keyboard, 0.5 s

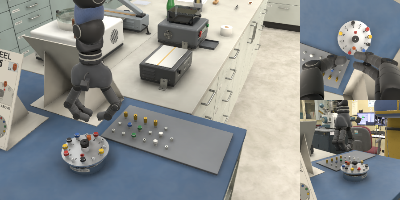R -163 538 727, -4 100 -7, -99 -3 13, 17, tips 0 -20 158, 15 19 160, -15 19 161. Base. Camera 659, 0 55 84, 100 0 0

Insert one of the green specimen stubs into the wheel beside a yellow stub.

> r3 w2 i3 l1
